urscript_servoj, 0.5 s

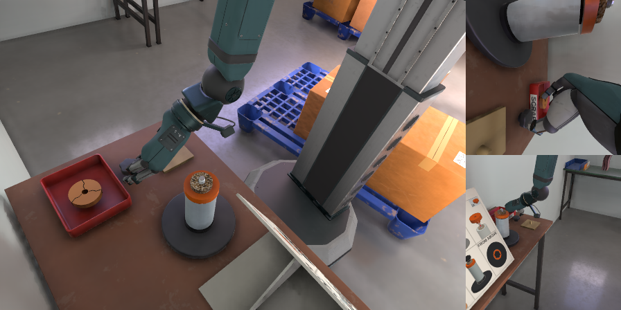R joints 2 83 87 -44 -53, 662 -43 855, 40 -50 -77, 79 61 2, 38, tips 15 10 125, 15 83 126, 7 43 74. Torso joints 881. Camera 749 328 1329, -43 -49 -76, -83 55 12
servoj([0.0416, 1.4564, 1.5233, -0.7660, -0.9316])
rq_move(154)
set_thumb([0.015, 0.010, 0.125])
set_index([0.015, 0.083, 0.126])
set_middle([0.007, 0.043, 0.074])
set_torso([0.881])

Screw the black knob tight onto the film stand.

servoj([0.0670, 1.4817, 1.4802, -0.7487, -0.9342])
set_index([0.015, 0.084, 0.126])
